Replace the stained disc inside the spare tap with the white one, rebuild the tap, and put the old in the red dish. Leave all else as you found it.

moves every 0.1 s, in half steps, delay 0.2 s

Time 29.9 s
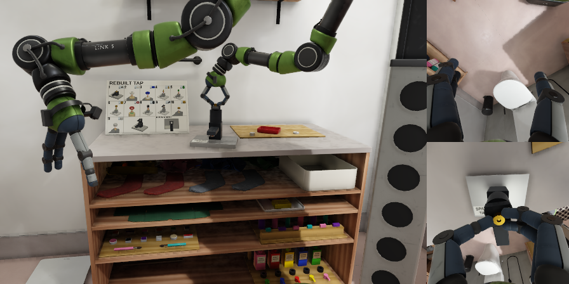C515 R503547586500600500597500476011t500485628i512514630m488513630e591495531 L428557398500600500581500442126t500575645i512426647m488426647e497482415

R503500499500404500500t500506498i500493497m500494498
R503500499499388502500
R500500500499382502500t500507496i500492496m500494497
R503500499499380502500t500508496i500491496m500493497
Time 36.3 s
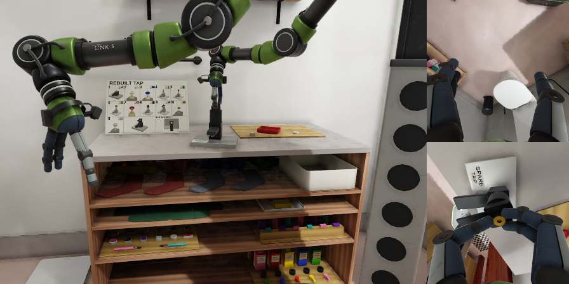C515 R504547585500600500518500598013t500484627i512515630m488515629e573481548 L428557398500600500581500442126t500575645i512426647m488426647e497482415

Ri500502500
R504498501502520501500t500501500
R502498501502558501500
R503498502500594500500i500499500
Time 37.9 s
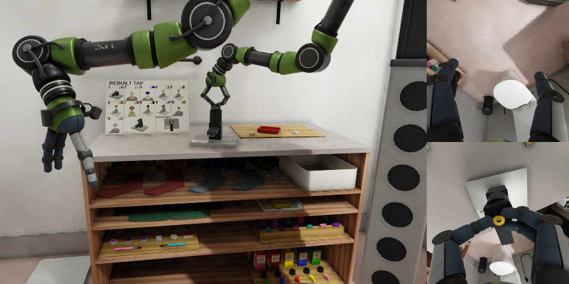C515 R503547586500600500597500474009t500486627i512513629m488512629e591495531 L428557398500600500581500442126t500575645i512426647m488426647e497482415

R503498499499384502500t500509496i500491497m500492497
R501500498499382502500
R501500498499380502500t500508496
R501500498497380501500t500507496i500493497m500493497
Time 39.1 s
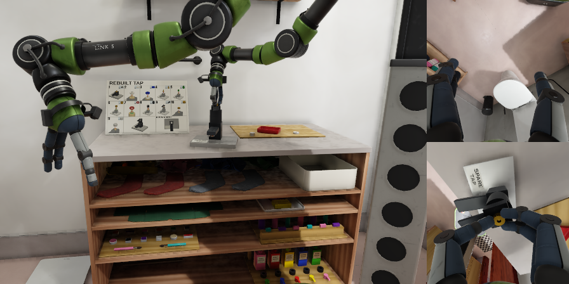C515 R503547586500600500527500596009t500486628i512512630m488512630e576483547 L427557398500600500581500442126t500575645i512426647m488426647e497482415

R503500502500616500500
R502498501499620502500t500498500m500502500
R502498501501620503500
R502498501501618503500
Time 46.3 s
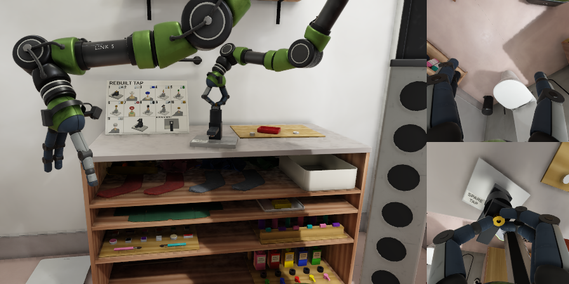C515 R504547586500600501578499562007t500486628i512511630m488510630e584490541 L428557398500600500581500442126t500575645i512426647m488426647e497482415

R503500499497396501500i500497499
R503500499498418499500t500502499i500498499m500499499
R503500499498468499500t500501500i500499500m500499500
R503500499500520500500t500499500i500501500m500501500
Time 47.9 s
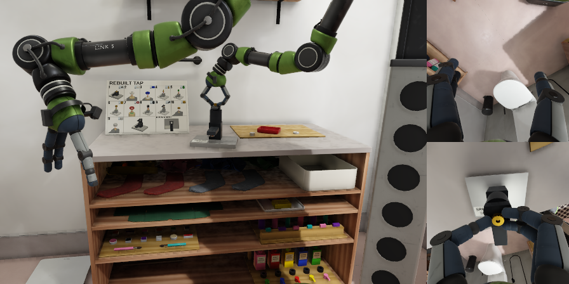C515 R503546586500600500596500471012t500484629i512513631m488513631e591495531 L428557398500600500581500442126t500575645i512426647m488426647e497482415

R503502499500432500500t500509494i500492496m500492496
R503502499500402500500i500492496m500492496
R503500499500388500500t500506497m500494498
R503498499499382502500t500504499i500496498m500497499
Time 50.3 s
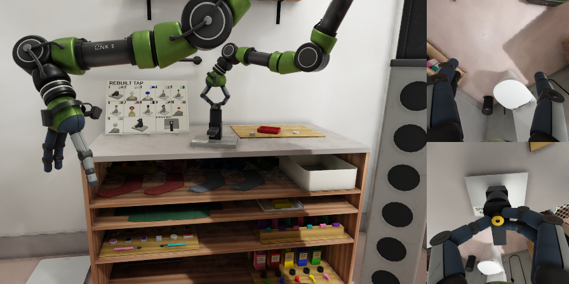C515 R504547586501600499597499475013t500483629i512514631m488513631e591495531 L428557398500600500581500442126t500575645i512426647m488426647e497482415

R503500499500434500500t500511493i500490495m500489495
R503500499500404500500t500508495i500492496m500492496
R503498499500388500500i500493497m500494498
R502498501499382502500t500504499i500496498m500497499
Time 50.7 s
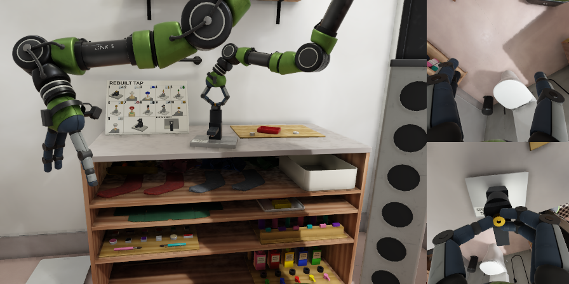C515 R504547586501600500600499499006t500486627i512511630m488509629e590495533 L428557398500600500581500442126t500575645i512426647m488426647e497482415

R503498499499380502500
R503498499498380503500t500504499i500496499
R503498499499380502500t500503499i500497499m500498499
R503500499499384502500t500502499i500498499m500499499
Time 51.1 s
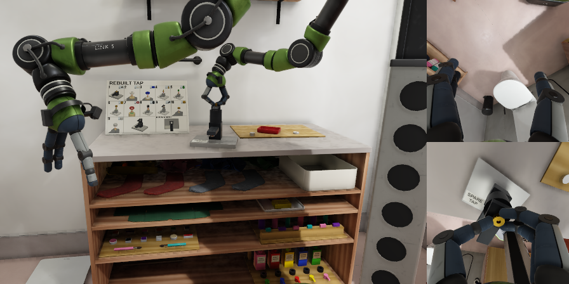C515 R504547586501600500578499562007t500486628i512511630m488509629e584490541 L428557398500600500581500442126t500575645i512426647m488426647e497482415

R503500499499396502500m500499500
R503500499497414501500t500501500m500499500
R503498499498446499500i500499500m500499500
R503498499498476499500t500499500i500501500m500501500
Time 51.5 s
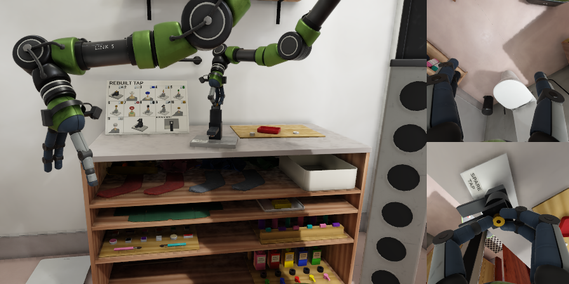C515 R504547586500600500528500596008t500485628i512511630m488510630e575483547 L428557398500600500581500442126t500575645i512426647m488426647e497482415

Rt500498500i500502500m500502500
Rt500497500i500503500m500503500
Rt500497500i500503500m500504500
Ri500503500
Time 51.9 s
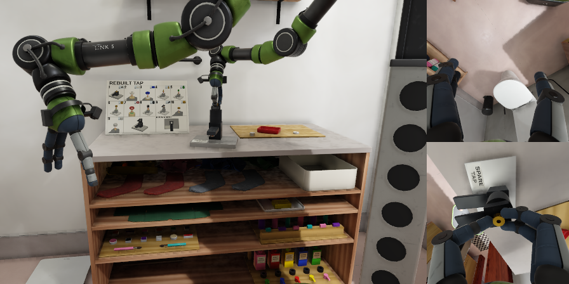C515 R504547586500600499518501598012t500483628i512513630m488511630e574481548 L428557398500600500581500442126t500575645i512426647m488426647e497482415

hold
Rt500499500
R502500501502522501500
R502500501502558501500
R502500501500594500500t500501500
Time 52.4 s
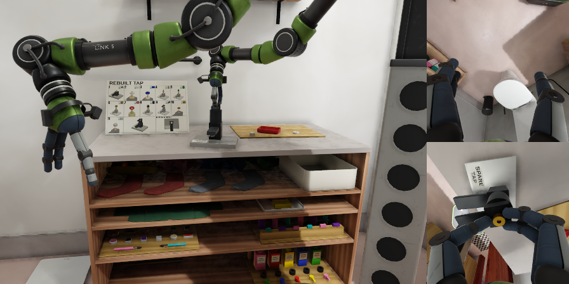C515 R504547586500600500518500598017t500481628i512516630m488514630e574481548 L428557398500600500581500442126t500575645i512426647m488426647e497482415

R503500499500614500500
R503498499499622502500t500502500
R503498499499624502500t500501500
R502498501501624503500
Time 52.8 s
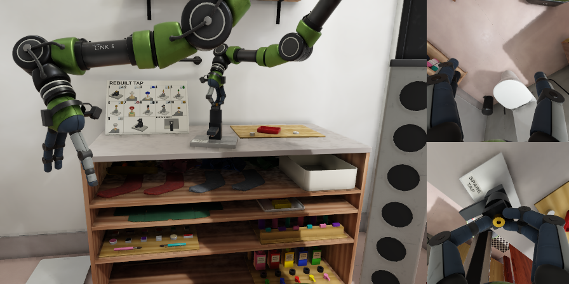C515 R503547586501600500564499577016t500482628i512516630m488514630e582488542 L428557398500600500581500442126t500575645i512426647m488426647e497482415

R502498501502624501500
R502498501502622501500t500503502i500496501m500498501
R502498501501622503500
R502498501501588503500t500501501i500499500m500500501
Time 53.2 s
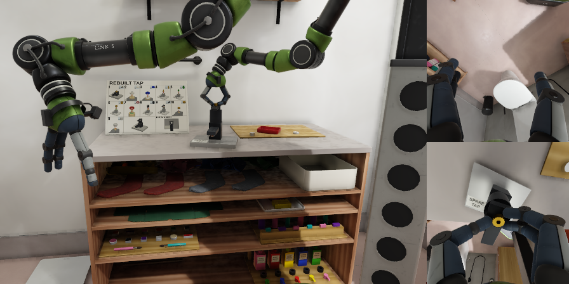C515 R503547586501600500599499516015t500483628i512516630m488514630e589494534 L428557398500600500581500442126t500575645i512426647m488426647e497482415

R501500498501528503500t500505496i500497497m500496497
R503502499500466500500t500508493i500494495m500493495
R503502499500420500500t500507495i500495497m500494496
R503498499500396500500t500507497i500493498m500493498
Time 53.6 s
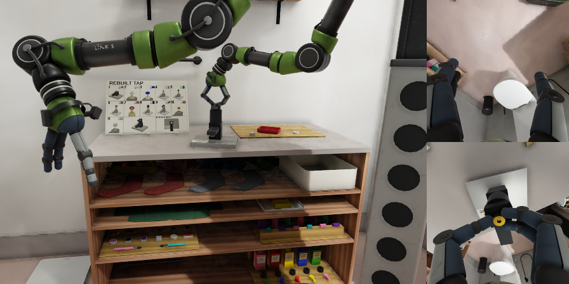C515 R503547586500600500597500475009t500486628i512513629m488512630e591495531 L428557398500600500581500442126t500575645i512426647m488426647e497482415

R503496499499384502500t500508497i500492498m500493498
R503498499499380502500t500509496i500493497
R503498499499380502500i500493497m500493497
R503498499499380502500t500506497i500495498m500494498
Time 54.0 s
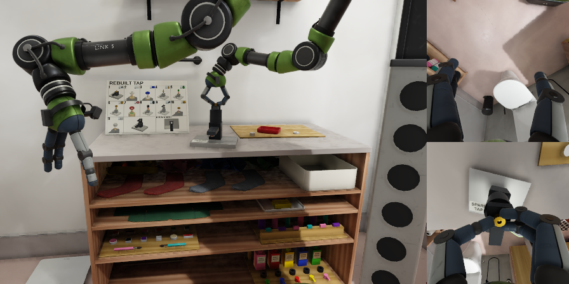C515 R503547586501600501592499540006t500488627i512511629m488510629e586492538 L428557398500600500581500442126t500575645i512426647m488426647e497482415

R503498499497380501500t500504498i500496498m500496498
R503498499497388501500t500503499i500497499m500497499
R503498499497404501500t500503499i500498499
Rt500502500i500499500m500499500
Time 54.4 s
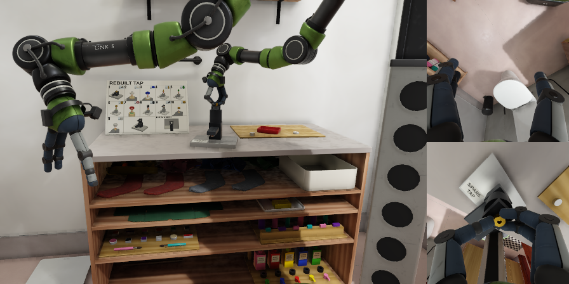C515 R503547586500600501553499585006t500487628i512511629m488510629e578485545 L428557398500600500581500442126t500575645i512426647m488426647e497482415

R503500499500494500500t500501500i500499500m500499500
R503500499500546500500t500499499i500501500m500501500
R502500501500584500500t500498499i500503500m500503500
R502500501500606500500t500496499i500504499m500504499
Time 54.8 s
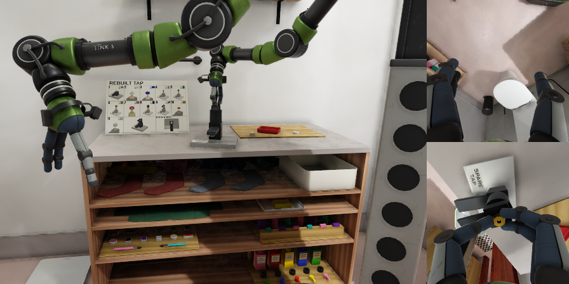C515 R503547586500600500527500596008t500486629i512512630m488511630e576483547 L427557398500600500581500442126t500575645i512426647m488426647e497482415

R502500501499616502500
R502498501499620502500i500502500m500502500
R502498501501620503500
R502498501502620501500
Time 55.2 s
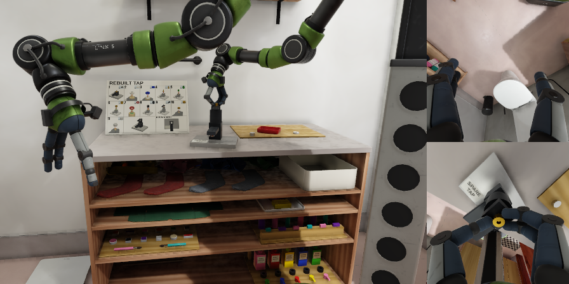C515 R503547586501600500576499565015t500482627i512515629m488515629e584490540 L428557398500600500581500442126t500575645i512426647m488426647e497482415

R503498499502618501500
R503498499501610503500t500502502i500497501m500497501
R502498501501596503500
R500498500t500503502
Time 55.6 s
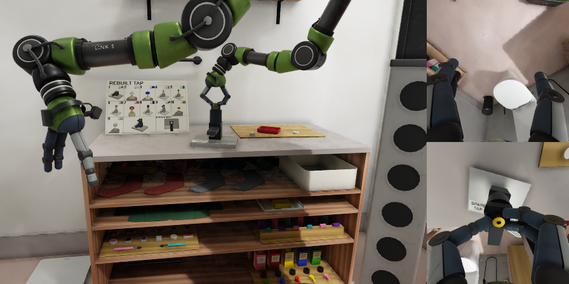C515 R504547586501600500600499493015t500482628i512515630m488515630e590495533 L428557398500600500581500442126t500575645i512426647m488426647e497482415

R500500500502506501500t500503499i500497499m500497499
R503500499500454500500t500509494i500493496m500492496
R503500499500416500500t500512492i500491495m500490495
R503498499500394500500t500508495i500493497m500493497
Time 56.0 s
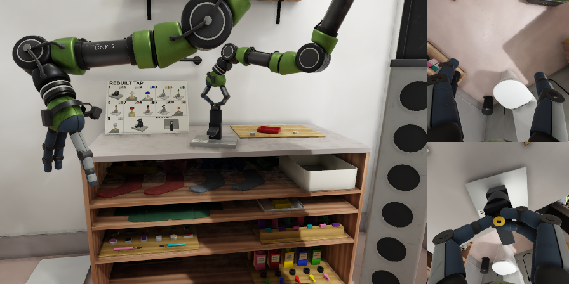C515 R503547586500600500596500474009t500485629i512512630m488512630e591495531 L428557398500600500581500442126t500575645i512426647m488426647e497482415

R503498499499384502500t500507497
R503498499499380502500t500505498i500495498m500495498
R503498499499380502500t500504498m500496498
R503498499499380502500t500504499i500497499m500497499
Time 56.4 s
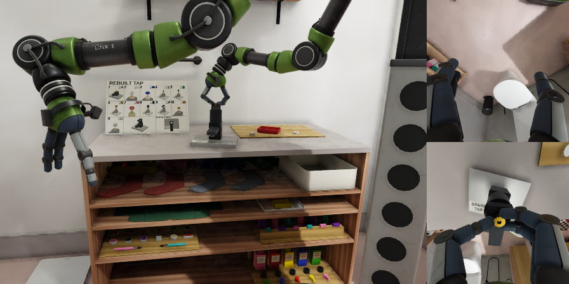C515 R503547586501600501595499532006t500487627i512511629m488510629e587492538 L428557398500600500581500442126t500575645i512426647m488426647e497482415

R503498499497382501500t500503499
R503498499497390501500m500498499
R503498499497402501500t500502499i500498499
Rt500501500i500499500m500499500
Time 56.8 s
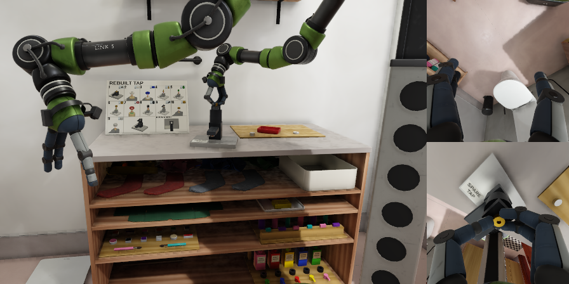C515 R503547586500600501553499585007t500486628i512511629m488510630e578485545 L428557398500600500581500442126t500575645i512426647m488426647e497482415

R503498499500494500500t500501500i500499500m500499500
R503500499500546500500t500499500i500501500m500501500
R503500499500586500500t500497500i500503500m500503500
R502500501500606500500t500496500i500504500m500504500
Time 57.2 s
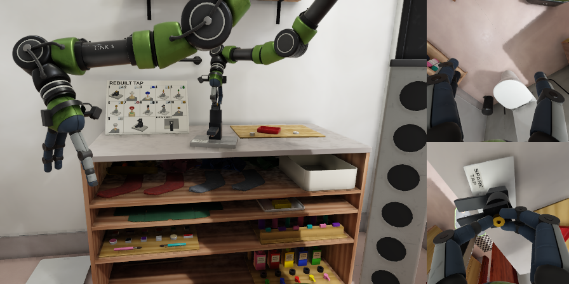C515 R503547586500600500527500596008t500485629i512511630m488511630e576483547 L427557398501600500581500442126t500575645i512426647m488426647e497482415

R502500501500616500500
R502498501499620502500i500502500
R502498501501620503500t500498500
R502498501501620503500
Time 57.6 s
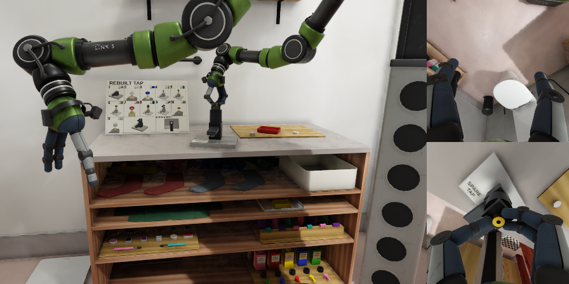C515 R503547586501600500576499565015t500482628i512515630m488514630e584490540 L428557398500600500581500442126t500575645i512426647m488426647e497482415

R502500501502618501500
R500498500501610503500t500503501i500497500m500498500
R502498501501596503500
Rt500504501
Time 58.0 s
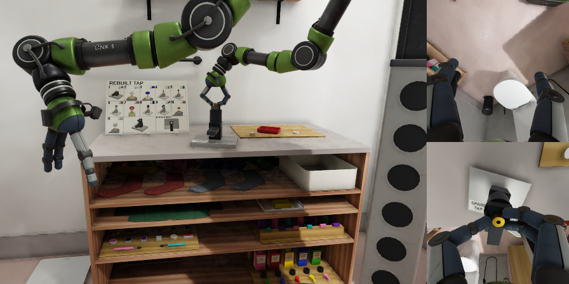C515 R503547586501600500600499501017t500481628i512515630m488515630e590495533 L428557398500600500581500442126t500575645i512426647m488426647e497482415

R502500501502506501500t500499500i500500501
R501500498500454500500t500508495i500494497m500493497
R503500499500416500500t500511492i500491495m500490495
R503500499500394500500t500511494
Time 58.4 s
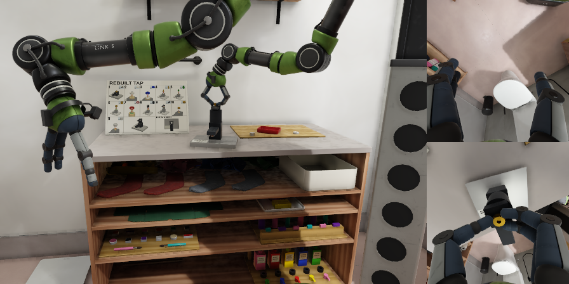C515 R503547586500600500596500474012t500484629i512513630m488513630e591495531 L428557398500600500581500442126t500575645i512426647m488426647e497482415

R503498499499384502500t500508496i500493497m500493497
R501496498499380502500t500506498i500495498m500495498
R503496499499380502500t500504499i500496499m500496499
R503498499499380502500
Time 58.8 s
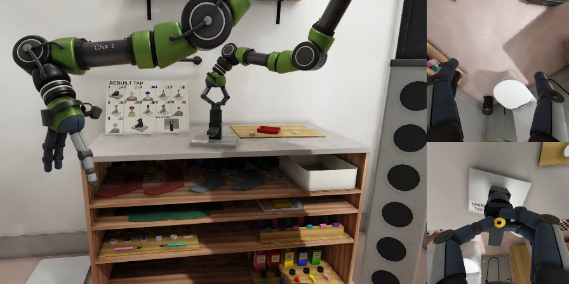C515 R503547586501600500595499532006t500487627i512510629m488510629e587492538 L428557398500600500581500442126t500575645i512426647m488426647e497482415

R503498499499382502500m500497499
R503498499497390501500t500502499i500498499m500498499
R503498499497404501500t500501500i500499500
R503498499498430499500t500501500m500499500
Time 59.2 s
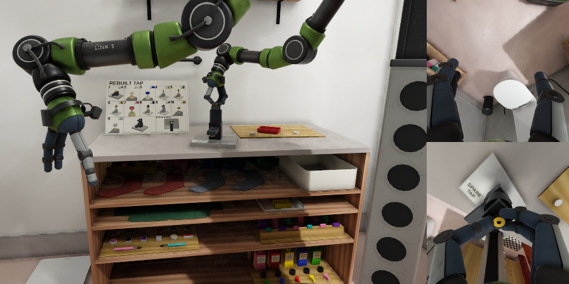C515 R503547586500600501553499585007t500487628i512511630m488510630e578485545 L428557398500600500581500442126t500575645i512426647m488426647e497482415

Rt500501500i500499500m500499500
Rt500499500i500501500m500501500
Rt500498500i500503500m500503500
Rt500497499i500504499m500504499
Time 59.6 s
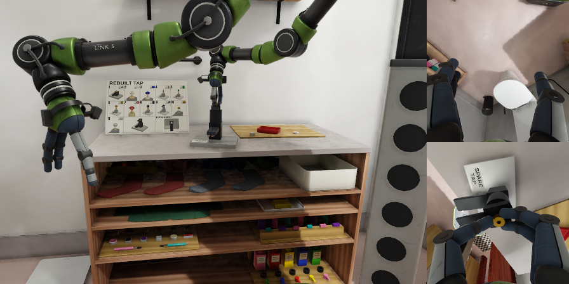C515 R504547586500600500518500598008t500485628i512511630m488511630e573481548 L427557398500600500581500442126t500575645i512426647m488426647e497482415

Rm500503500
Ri500502500m500502500
Ri500503500m500503500
Rt500499501i500502501m500503501
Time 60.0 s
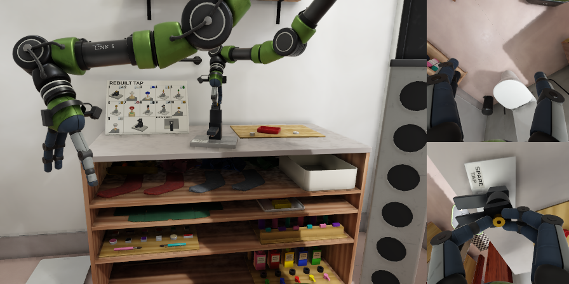C515 R503547586500600500517500598015t500483628i512515629m488514630e573481549 L428557398500600500581500442126t500575645i512426647m488426647e497482415

R504498501499506502500i500502501
R504498501499522502500t500499502
R504498501500544500500m500501500
R503498499500570500500
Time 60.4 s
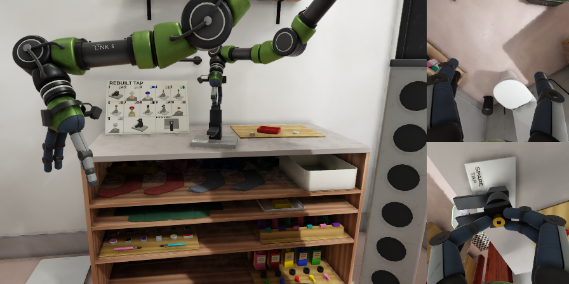C515 R503547586500600500519500598018t500482628i512517630m488517630e574481548 L428557398500600500581500442126t500575645i512426647m488426647e497482415

R503500499500584500500t500505500i500495500m500495500
R503500499500584500500m500495500
R503498499502566501500t500501500i500500501m500500501
R503498499502522501500t500510494i500493496m500493496
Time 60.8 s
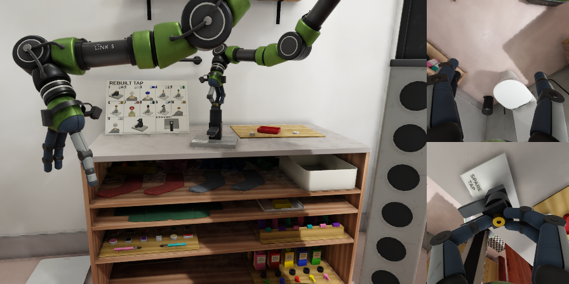C515 R503546586500600500555500584014t500484629i512515630m488515630e580487544 L428557398500600500581500442126t500575645i512426647m488426647e497482415

R503500499501476503500t500511493i500492496m500492496
R503500502499436502500t500508496i500493497m500493497
R503498502500416500500t500505498m500495498
R504498501500414500500t500503499i500496499m500498499
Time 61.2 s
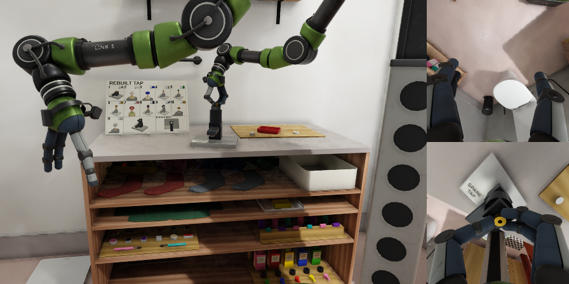C515 R503547586500600500558500581006t500488627i512512629m488512629e580487544 L428557398500600500581500442126t500575645i512426647m488426647e497482415

R504498498498432499500t500502499i500498499
R503498499498478499500t500501500i500499500m500499500
R503498499498528499500t500500499i500501500m500501500
R503498499500574500500t500498499i500502500m500502500
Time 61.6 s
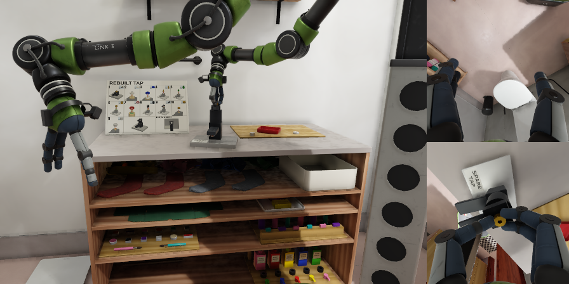C515 R503547586500600500523500597008t500487628i512512630m488512629e574482548 L427557398500600500581500442126t500575645i512426647m488426647e497482415

R503500499500600500500t500497499i500504499m500503499
R502498501501614503500m500503500
R502498501501618503500i500503500m500502500
R502498501501618503500t500499500m500502500
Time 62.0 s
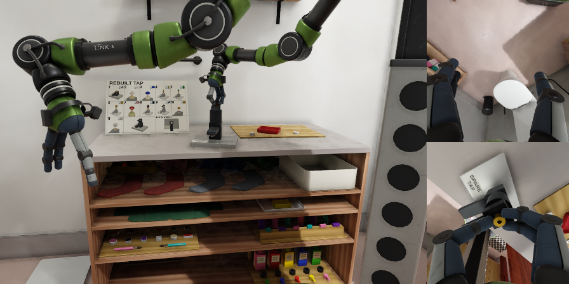C515 R503547586501600500559499581013t500484628i512515629m488514629e581488543 L428557398500600500581500442126t500575645i512426647m488426647e497482415

R503498499499618502500t500499501
R503498499499618502500
R503498499501616503500t500503502i500496501m500497501
R502498501502604501500
